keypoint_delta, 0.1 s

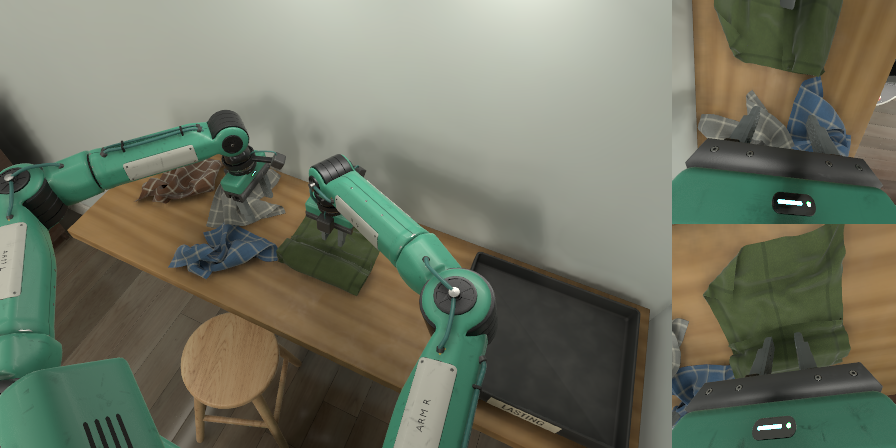R -3 872 609, 1 100 1, 89 -1 -46, 31. L -175 825 667, 17 98 -7, -43 1 -90, 69. Base. Camera 927, 0 80 60, 100 0 0

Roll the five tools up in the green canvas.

R497501500499500497500500500 L498500498498501500499501499 B500500500
